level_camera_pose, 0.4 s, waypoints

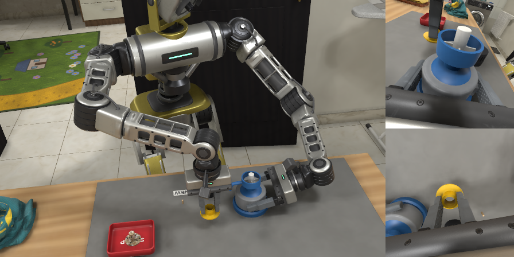R -6 797 765, 0 100 0, -99 0 -13, 26. L 102 818 825, -95 29 -8, -8 0 100, 84. Base. Camera 866, -4 58 82, 100 6 0
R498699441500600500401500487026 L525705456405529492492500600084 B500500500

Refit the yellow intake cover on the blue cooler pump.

R505680445500600500402500480000 L525705456405529493492500600074
